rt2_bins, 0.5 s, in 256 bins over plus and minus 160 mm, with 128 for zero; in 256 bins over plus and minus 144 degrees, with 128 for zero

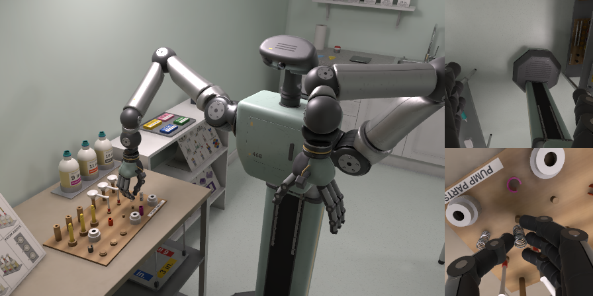R 256 -526 78, 4 -1 -100, 98 -19 4, 11, tips 0 -14 145, 23 10 146, 0 15 147, -23 10 146. L 425 233 420, 0 0 -100, 0 -100 0, 126, tips 0 76 145, 23 -74 147, 0 -74 147, -23 -74 147. Base. Camera 1174 481 940, -75 -49 -44, -56 82 5

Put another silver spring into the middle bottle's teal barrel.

0 113 64 183 128 128 128 255 128 128 128 128 128 128 128 128 128 128 128 128 128 128 128 128 128 128 0 128 128 128 128 128 128 128 128 128 128 128 128 128 128 128
